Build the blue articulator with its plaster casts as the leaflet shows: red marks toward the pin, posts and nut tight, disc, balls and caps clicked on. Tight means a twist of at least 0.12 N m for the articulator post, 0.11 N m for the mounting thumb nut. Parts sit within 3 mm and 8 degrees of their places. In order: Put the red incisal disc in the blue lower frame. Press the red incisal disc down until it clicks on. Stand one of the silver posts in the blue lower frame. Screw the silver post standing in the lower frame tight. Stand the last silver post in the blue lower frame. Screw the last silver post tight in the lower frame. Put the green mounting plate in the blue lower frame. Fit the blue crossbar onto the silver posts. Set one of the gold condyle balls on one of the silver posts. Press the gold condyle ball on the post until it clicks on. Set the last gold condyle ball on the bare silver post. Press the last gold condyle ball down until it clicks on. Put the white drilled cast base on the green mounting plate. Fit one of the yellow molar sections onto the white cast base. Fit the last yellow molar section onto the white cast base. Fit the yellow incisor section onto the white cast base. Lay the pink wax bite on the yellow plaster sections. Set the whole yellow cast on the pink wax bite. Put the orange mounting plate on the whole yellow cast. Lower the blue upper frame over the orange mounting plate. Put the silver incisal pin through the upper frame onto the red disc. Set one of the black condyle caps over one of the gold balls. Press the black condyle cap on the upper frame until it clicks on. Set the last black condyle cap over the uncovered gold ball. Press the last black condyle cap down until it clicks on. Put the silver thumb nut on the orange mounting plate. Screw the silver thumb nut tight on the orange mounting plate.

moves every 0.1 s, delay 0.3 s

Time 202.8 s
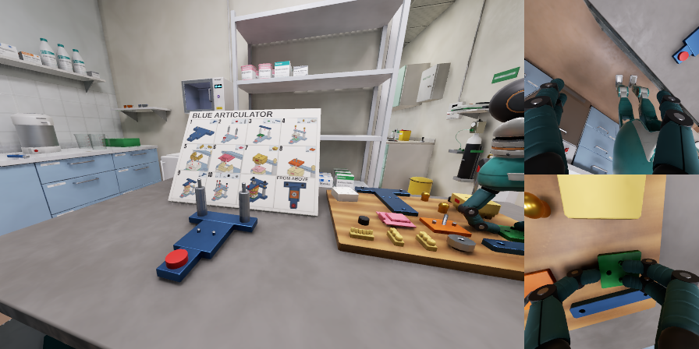C514 R616544322517598494592482464026t500477629i512521630m488521630e632446268 L419491269500600500591500541126t500575645i512426647m488426647e379446207 E476514

R483470500500499501500t500504498i500496499m500497499
R469468501500499502500m500496499
R458477501500499503500t500505498i500495498
R452488501501499504500t500506498m500495499
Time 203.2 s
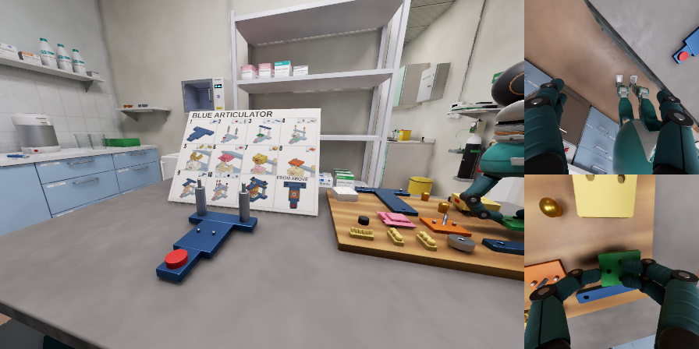C514 R613536322516599495592483464025t500478630i512520631m488520630e632445265 L419491269500600500591500541126t500575645i512426647m488426647e379446207 E476514

R449494500501499504500t500507497i500494498m500495498
R448496500500499503500m500494498
R449497500500499503500t500508496i500493497
R449497501501499504500
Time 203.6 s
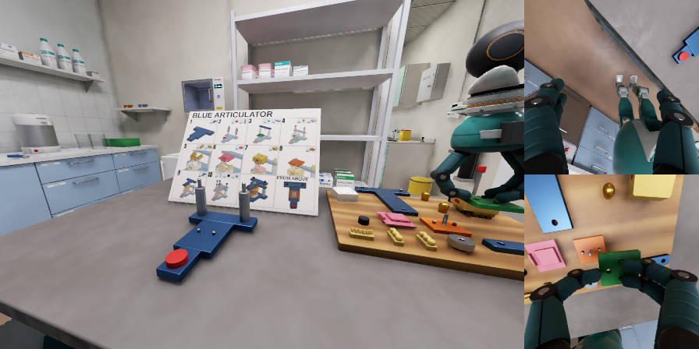C514 R594528322512599497593488465025t500478630i512520631m488520631e632445267 L419491269500600500591500541126t500575645i512426647m488426647e379446207 E476514

R449496501501499504500
R449496501501499504500e480507529
R449496500501499504500e477505530
R448496500501499503500e475505530
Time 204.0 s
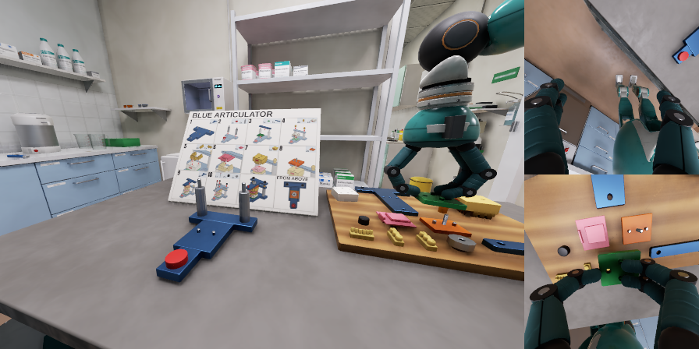C514 R571526323507600498594493467025t500478630i512520631m488520631e627449279 L419491269499600500591500541126t500575645i512426647m488426647e379446207 E476514

R449497500500499502500
R449496501500499501500
R448496502500499500500
R448497501500499498500
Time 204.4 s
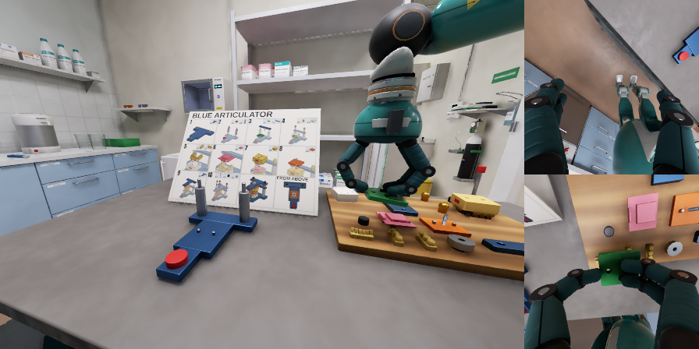C514 R548525323502600499595498468025t500478630i512520631m488520631e616452293 L419491269500600500591500541126t500575645i512426647m488426647e379446207 E476514

R448496501500499497500
R448496501499499498500t500509496m500493497
R448496501499499498500e447501518
R448497501500499498500
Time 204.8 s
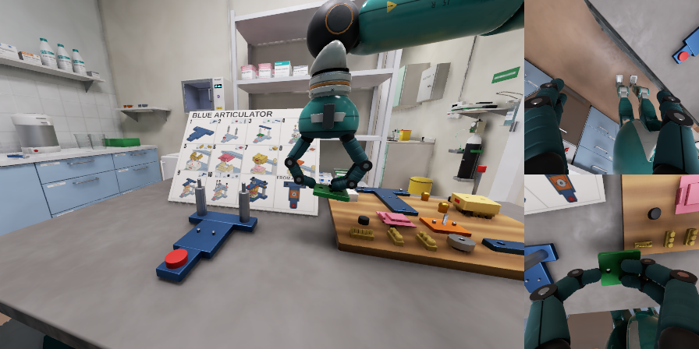C514 R525523323504600499595496469025t500478630i512520631m488520631e598456307 L419491269499600500591501541126t500575645i512426647m488426647e379446207 E476514

R448497501500499497500
R448497501500499497500
R449501501500498497500
R450508501499498497500
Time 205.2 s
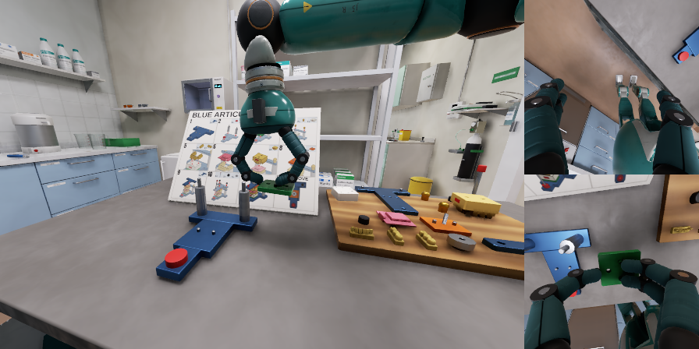C515 R501523325508600498595492471024t500478631i512520631m488520631e574459316 L419493270499600500591501541126t500575645i512426647m488426647e379448209 E476514

R458522501
R467534501
R481535501501500500500
R492529500
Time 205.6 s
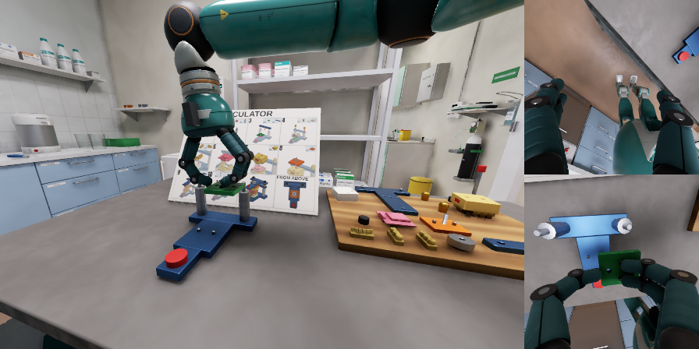C515 R479525325513599496595486473024t500478631i512520631m488520631e548462317 L419493270499600500591501541126t500575645i512426647m488426647e379448209 E476514

R498520500
R500513500
R500506500
R500503500
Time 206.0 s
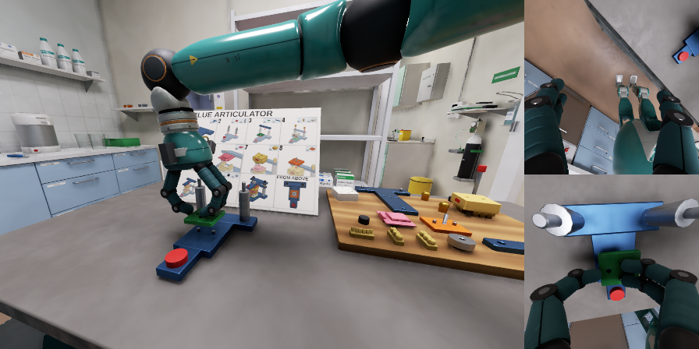C515 R472539325514599497595486473024t500478631i512520631m488520631e537470315 L419493270499600500591500541126t500575645i512426647m488426647e379448209 E476514

hold
hold
hold
hold
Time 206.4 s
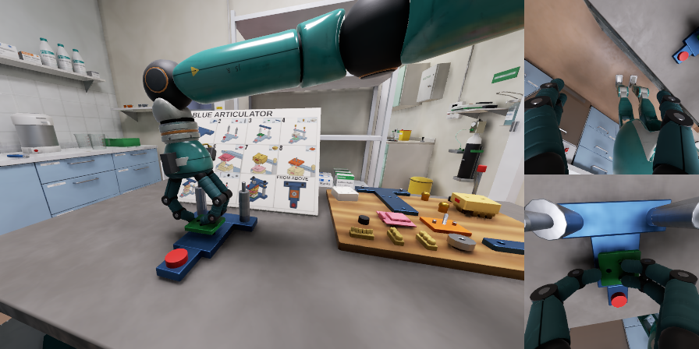C515 R472542325513599497595486473024t500478631i512520631m488520631e537472315 L419493270500600500591500541126t500575645i512426647m488426647e379448209 E476514

hold
R500501500
R500502499500500502500
R500503498501500502500
R500503499
R500503500
R500504500
R500504500
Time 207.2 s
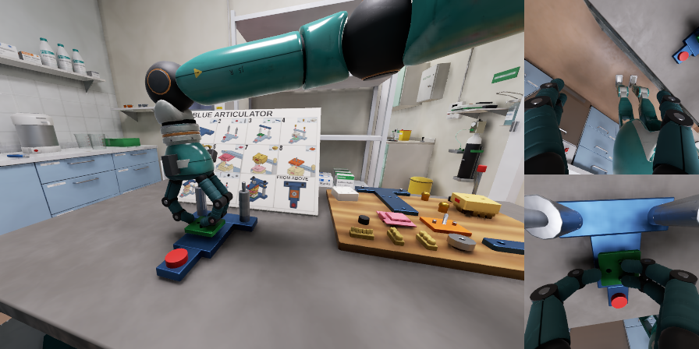C515 R472542325512599497595488473024t500478631i512520631m488520631e538472315 L419493270500600500591500541126t500575645i512426647m488426647e379448209 E476514

R500504500
R500504500
hold
R500501500
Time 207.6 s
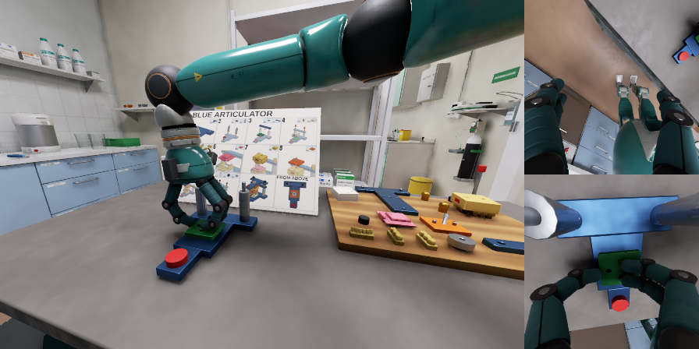C515 R472544325512599498595488473024t500478631i512520631m488520631e538473315 L419493270500600500591500541126t500575645i512426647m488426647e379448209 E476514

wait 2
Rt500505498i500496499m500496499
Rt500500501i500499500m500499500
Rt500498500i500502500m500502500
Rt500497500i500503500m500503500
R500499500t500495500i500505500m500505500
R500495500t500495500i500505500m500505500
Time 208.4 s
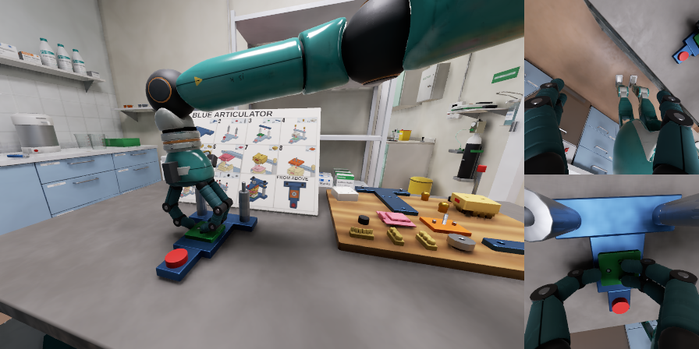C515 R472545325511599498596488473025t500478631i512520631m488520631e538474315 L419493270500600500591500541126t500575645i512426647m488426647e379448209 E476514

R500489500t500497499
R500485500
R500485500
R500488500
